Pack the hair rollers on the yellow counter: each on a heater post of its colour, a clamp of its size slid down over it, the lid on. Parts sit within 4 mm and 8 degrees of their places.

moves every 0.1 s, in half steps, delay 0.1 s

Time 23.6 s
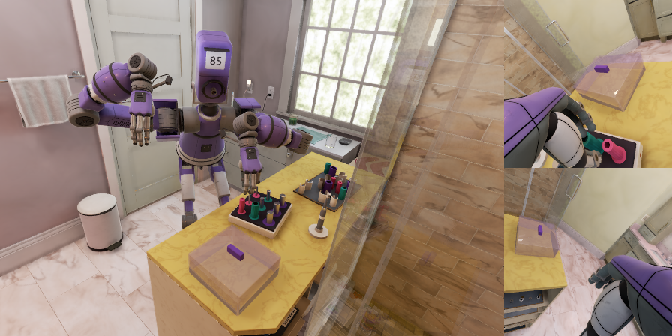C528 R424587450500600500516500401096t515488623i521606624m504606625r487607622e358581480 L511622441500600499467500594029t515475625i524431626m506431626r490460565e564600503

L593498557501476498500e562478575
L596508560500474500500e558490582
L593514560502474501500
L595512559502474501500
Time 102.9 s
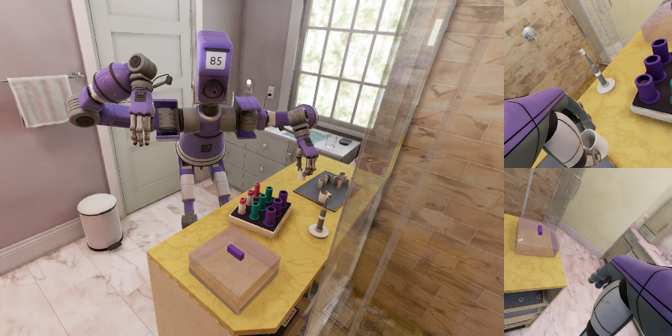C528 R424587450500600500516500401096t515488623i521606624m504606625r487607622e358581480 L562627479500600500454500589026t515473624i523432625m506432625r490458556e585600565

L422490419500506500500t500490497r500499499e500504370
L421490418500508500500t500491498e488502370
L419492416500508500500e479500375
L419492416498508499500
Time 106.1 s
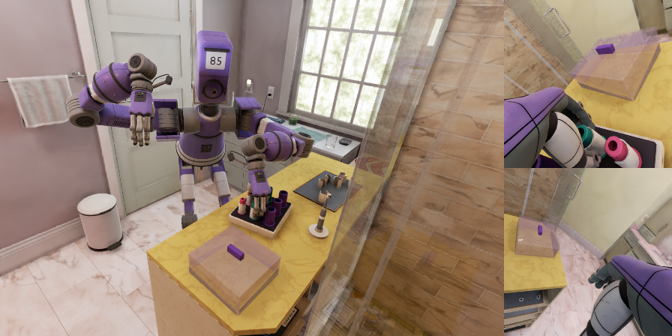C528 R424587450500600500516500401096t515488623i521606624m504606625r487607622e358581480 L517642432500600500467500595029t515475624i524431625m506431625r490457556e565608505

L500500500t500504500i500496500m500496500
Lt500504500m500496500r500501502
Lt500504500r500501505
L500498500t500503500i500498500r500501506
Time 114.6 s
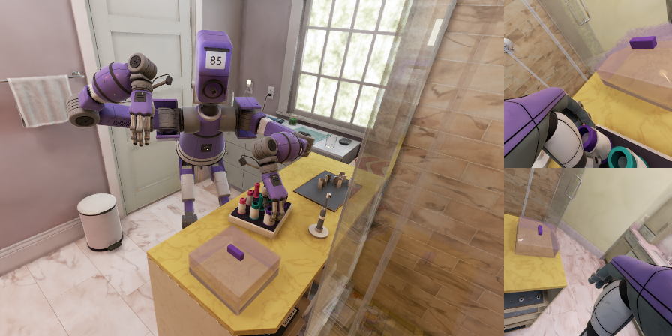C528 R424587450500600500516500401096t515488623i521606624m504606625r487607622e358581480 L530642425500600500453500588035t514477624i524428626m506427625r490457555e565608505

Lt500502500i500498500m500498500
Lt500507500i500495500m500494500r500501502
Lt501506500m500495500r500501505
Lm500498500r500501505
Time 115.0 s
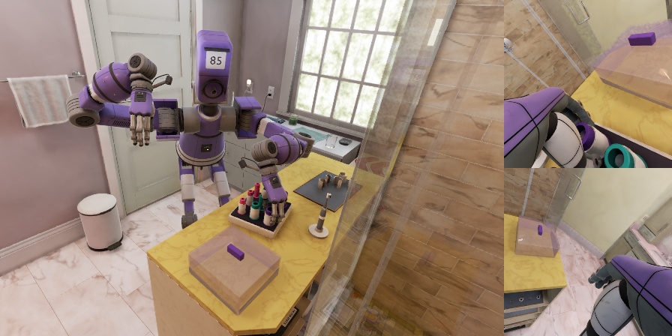C528 R424587450500600500516500401096t515488623i521606624m504606625r487607622e358581480 L530642425500600500453500588044t514482624i524424626m506423625r490457557e565608505

L500498500r500501505
L500484500r500501505
L500462500r500501504
L502434501r500501503
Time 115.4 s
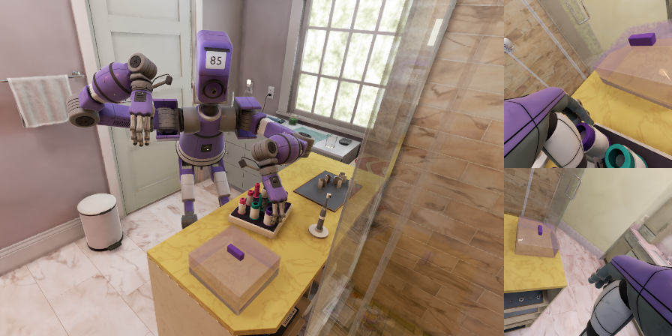C528 R424587450500600500516500401096t515488623i521606624m504606625r487607622e358580480 L530640425500600500453500588047t515484624i524422626m506422625r490459564e565607505

L506414505
L529432528e520464520
L559470554500502500500e548484558
L579498574e563504586
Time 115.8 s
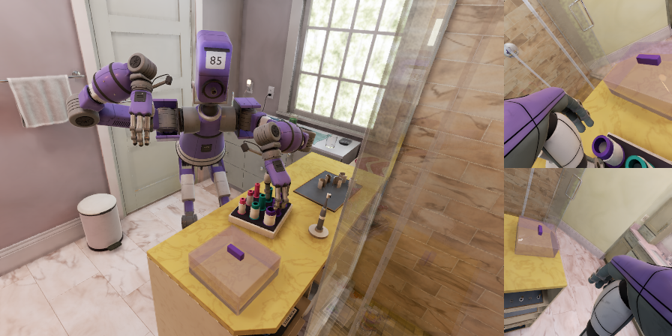C528 R424587450500600500516500401096t515488623i521606624m504606625r487607622e358581480 L533626429500600500453500588047t515484624i524422626m506422625r490460566e570601510

L583508578500502500500e561510598
L579512577e552508598
L583514578
L582512579502502501500
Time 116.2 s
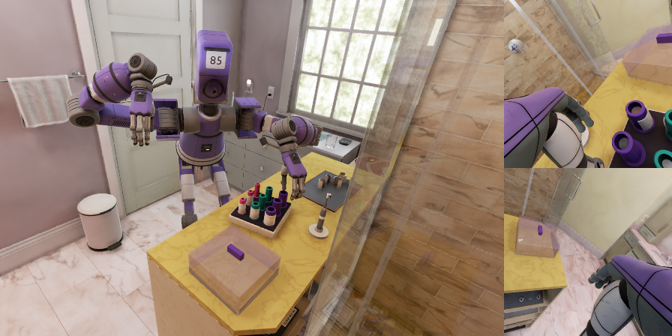C528 R424587450500600500516500401096t515488623i521606624m504606625r487607622e358581480 L550628445500600499454501589047t515484624i524422626m506422625r490460566e581603530

L584512581
L582512579
L583512578501502498500
L582512577
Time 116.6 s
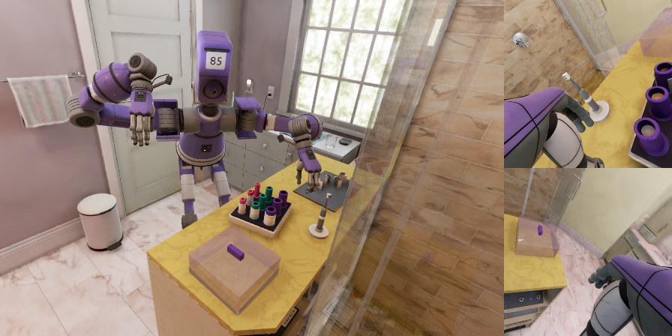C528 R424587450500600500516500401096t515488623i521606624m504606625r487607622e358581480 L568630462500600500455500589047t515484624i524422626m506422625r490460566e586603554

L580512575
L581512578
L582512579500502500500
L583512578
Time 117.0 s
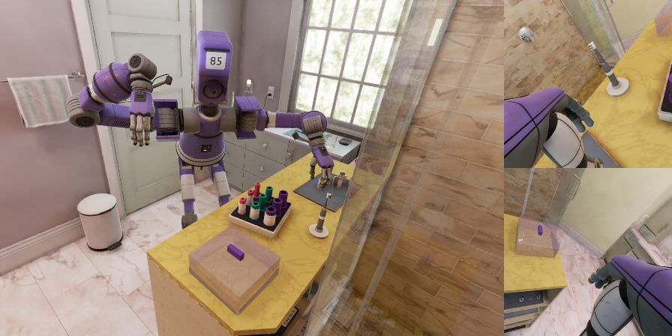C528 R424587450500600500516500401096t515488623i521606624m504606625r487607622e358581480 L585633478500600500456500590047t515484624i524422626m506422625r490460566e583599576

L582512577
L580514575502502501500e475486566
L579514577e475492556
L579518574e478498547
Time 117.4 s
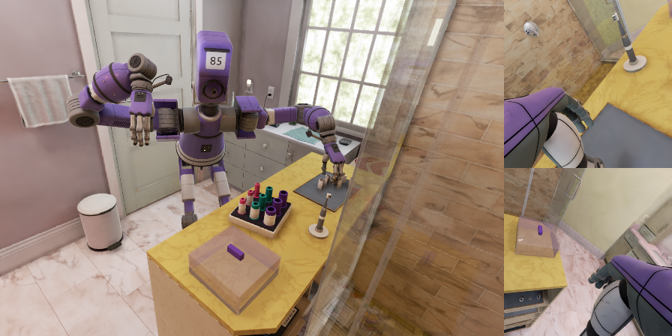C528 R424587450500600500516500401096t515488623i521606624m504606625r487607622e358581480 L602636494500600500458500591047t515484624i524422626m506422625r490460566e578595591

L573522569
L555524553
L535522533
L517516514
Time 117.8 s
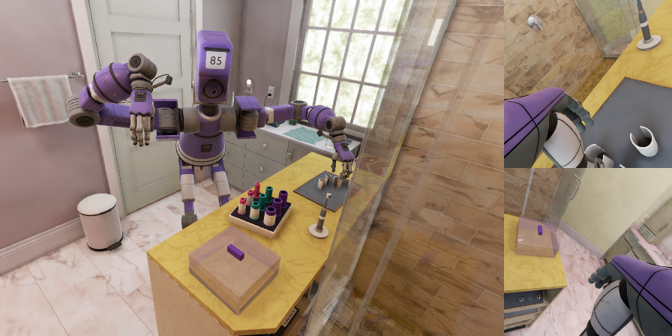C528 R424587450500600500516500401096t515488623i521606624m504606625r487607622e358581480 L615640507499600500458500591047t515484624i524422626m506422625r490460566e575595597

L506508505
hold
hold
hold
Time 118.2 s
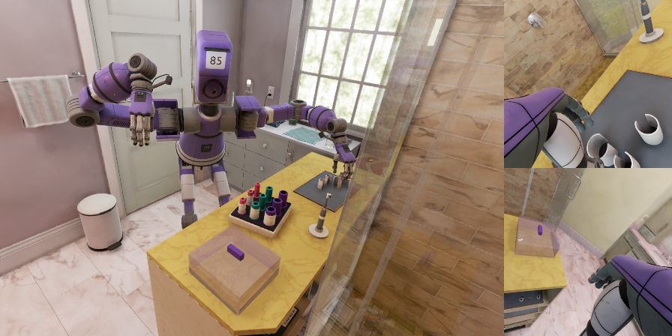C528 R424587450500600500516500401096t515488623i521606624m504606625r487607622e358581480 L617642508500600500458500591047t515484624i524422626m506422625r490460566e575595597

L498514499500502500500
L498528499t500497500i500503500m500502500
L498536499t500491500i500509500m500508500
L500530500t500498500i500503500m500502500
L500520500t501494499i500503499m500503499
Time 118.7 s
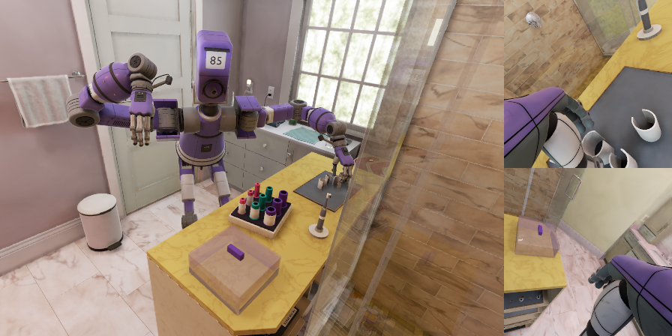C528 R424587450500600500516500401096t515488623i521606624m504606625r487607622e358581480 L616647508500600500459499591037t515479624i524428626m506427625r490460566e575595597

Lt501488498i499505499m500505499r500500497
Lt501483496i499508498m500508498
Lt501486497r500500497
Lt501486497i499508499m500508498r500500497
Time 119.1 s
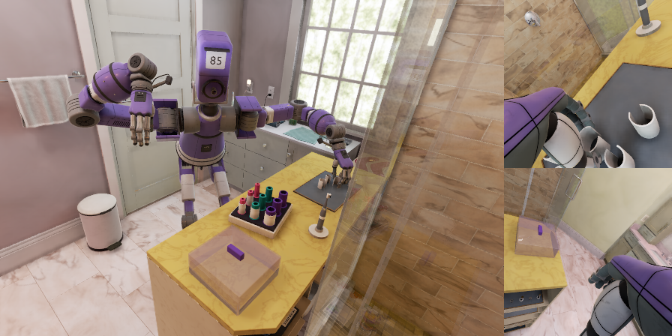C528 R424587450500600500516500401096t515488623i521606624m504606625r487607622e358581480 L616649508500600500459500591032t515475624i524429625m506428625r490460563e575595597

L500496500
L498480499r500500497
L492460493m500507498r500499497
L474440478
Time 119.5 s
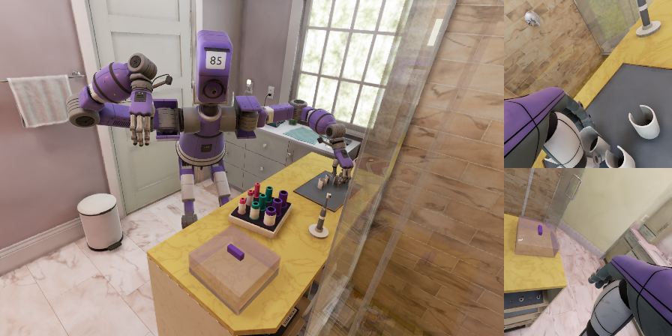C528 R424587450500600500516500401096t515488623i521606624m504606625r487607622e358581480 L616646508500600500459500591032t515476624i524429625m506429625r490460559e575594597

L455430461
L437440445r500499498
L426458436
L417472428
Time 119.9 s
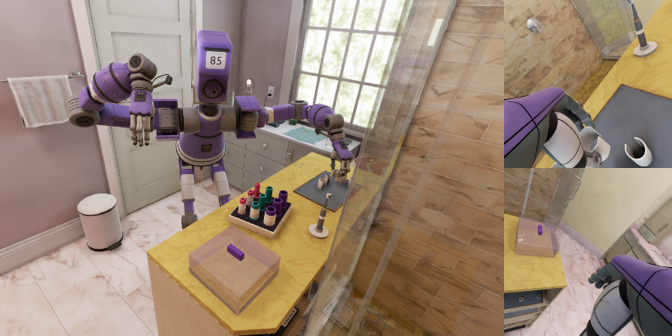C528 R424587450500600500516500401096t515488623i521606624m504606625r487607622e358581480 L606634499500600500459500591032t515476624i524429625m506429625r490458557e578594591

L416480426
L413484424
L415486424
L414488425
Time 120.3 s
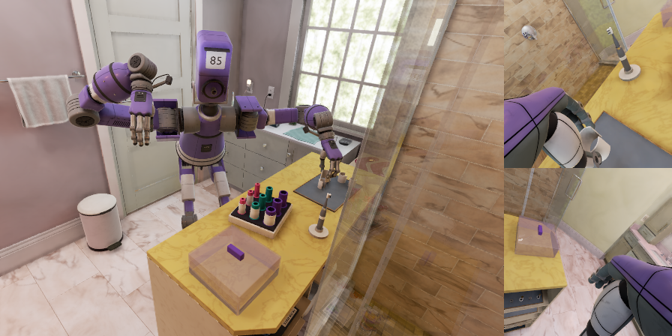C528 R424587450500600500516500401096t515488623i521606624m504606625r487607622e358580480 L588629484500600500458500591032t515476624i524429625m506429625r490458556e583598577

L413488424
L413488424e511514390
L413486424
L416486426498500499500
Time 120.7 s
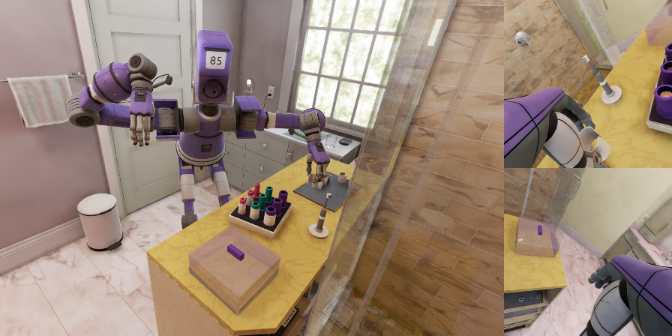C528 R424587450500600500516500401096t515488623i521606624m504606625r487607622e358581480 L570627468500600500458499591032t515476624i524429625m506429625r490458556e586601554

L416488426
L416488426
L416488426e470492394
L417492428
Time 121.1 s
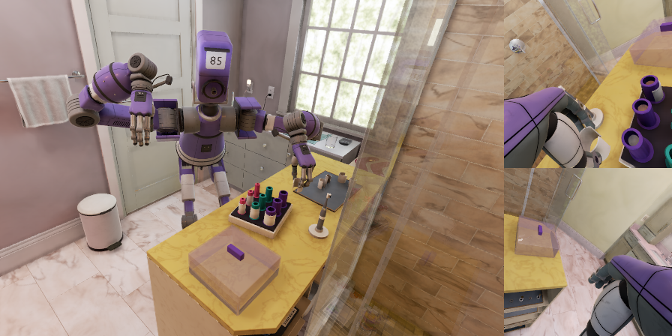C528 R424587450500600500516500401096t515488623i521606624m504606625r487607622e358581480 L552624452500600500458500591032t515476624i524429625m506429625r490458556e581602531

L425494434
L443504450
L462508467
L482506484
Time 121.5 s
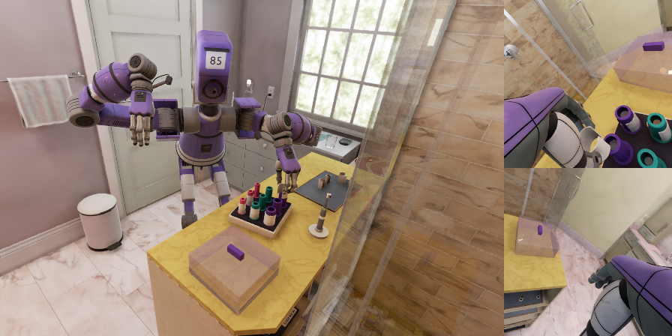C528 R424587450500600500516500401096t515488623i521606624m504606625r487607622e358581480 L539624440500600500458500591032t515476624i524429625m506429625r490458556e574602516

hold
hold
hold
hold
hold
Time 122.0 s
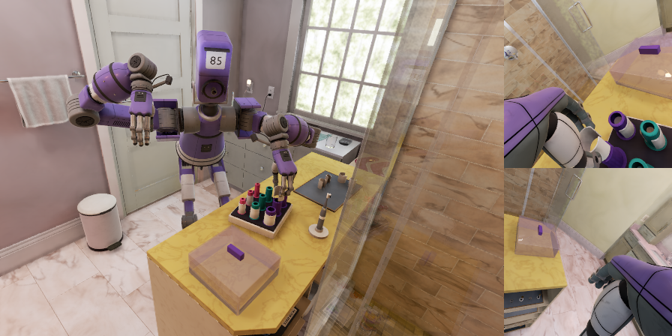C528 R424587450500600500516500401096t515488623i521606624m504606625r487607622e358581480 L537624439500600500458500591032t515476624i524429625m506429625r490458556e574602515

L502500501
hold
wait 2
L499506502
L496512502
